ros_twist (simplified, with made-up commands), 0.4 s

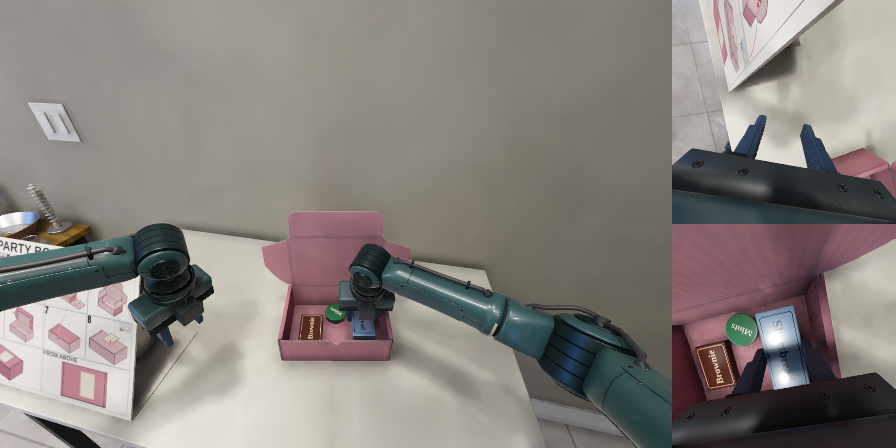R 532 -67 837, 26 0 -97, -1 -100 0, 49. L 440 280 924, 13 22 -97, 83 -55 -1, 49. Base. Camera 119 -1 1360, 84 -1 -55, -1 -100 0

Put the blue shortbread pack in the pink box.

right_twist: {linear: {x: 0.001, y: 0.000, z: -0.081}, angular: {x: 0.00, y: 0.01, z: 0.00}}
right_gripper: {position: 0.064}
left_twist: {linear: {x: 0.000, y: 0.000, z: 0.000}, angular: {x: 0.00, y: 0.00, z: 0.00}}
left_gripper: {position: 0.049}
cmd_vel: {linear: {x: 0.000, y: 0.000}, angular: {z: 0.000}}
